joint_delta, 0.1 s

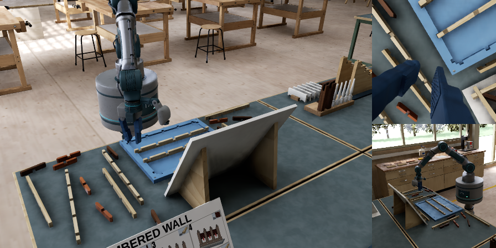R joints 45 43 90 1 46 25, 463 -431 156, 1 1 -100, 94 33 2, 24. Torso joints 255. Base. Camera 1260 -1241 825, -50 72 -47, 82 57 0

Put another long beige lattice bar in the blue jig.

R540534427491540361500 B500500500
